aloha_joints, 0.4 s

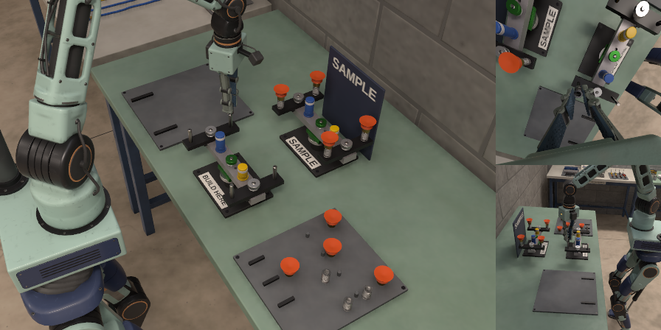R joints -44 27 -26 104 15 52 58, 466 188 1025, 0 0 -100, -73 -69 0, 18. Torso joints 416. Base. Camera 32 -833 1935, 30 63 -72, 90 -43 0
[-0.763, 0.475, -0.448, 1.822, 0.255, 0.902, 1.010, 0.13, 0.416, 0.000, 0.000, 0.000]

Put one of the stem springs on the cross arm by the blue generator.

[-0.754, 0.497, -0.439, 1.833, 0.268, 0.870, 1.000, 0.11, 0.415, 0.000, 0.000, 0.000]
